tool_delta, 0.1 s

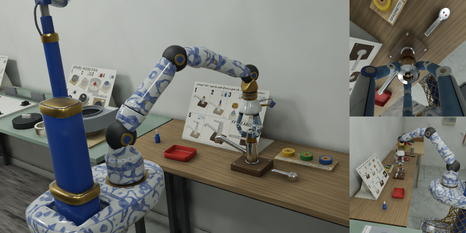R 258 713 1655, 1 100 -1, -49 0 -87, 40, tips 0 -27 145, 24 14 146, -25 14 146. Camera 1659, -3 35 94, 100 9 0

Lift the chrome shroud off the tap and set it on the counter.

R497502471501501500486t500531483i460478471m540478471
